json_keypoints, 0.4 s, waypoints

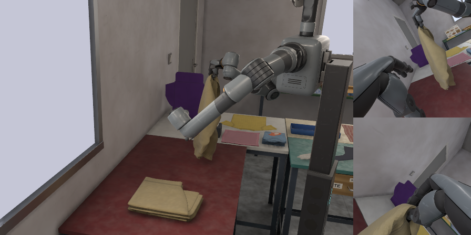R 530 -54 512, 37 -33 -87, 66 -57 49, 1, tips 14 35 124, 24 50 125, 6 55 126, -13 48 121. L 444 386 357, 14 -50 -85, -49 71 -50, 96, tips 17 13 122, 29 -106 123, 6 -107 125, -18 -107 121. Base. Camera -267 1720 911, 47 -82 -32, -86 -50 3
{"right": {"points": [485.5, -14.8, 616.2, 523.0, -48.0, 506.7, 536.8, -60.0, 517.0], "thumb": [13.5, 34.9, 123.8], "index": [23.7, 50.2, 124.8], "middle": [5.6, 54.7, 126.3], "ring": [-12.6, 47.5, 121.5]}, "left": {"points": [427.4, 446.5, 459.1, 415.4, 427.3, 327.8, 472.3, 344.6, 385.9], "thumb": [16.9, 12.6, 122.0], "index": [29.1, -106.0, 123.5], "middle": [5.6, -106.9, 124.6], "ring": [-18.0, -107.0, 121.0]}, "base": [0.0, 0.0, 0.000]}

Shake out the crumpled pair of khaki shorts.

{"right": {"points": [497.4, -9.5, 616.3, 536.5, -43.9, 507.7, 549.4, -55.3, 517.8], "thumb": [20.5, 68.5, 108.6], "index": [21.7, 29.9, 114.7], "middle": [5.6, 40.8, 119.0], "ring": [-13.1, 47.1, 121.3]}, "left": {"points": [403.2, 404.1, 439.2, 402.8, 377.5, 308.6, 464.0, 304.5, 374.8]}}
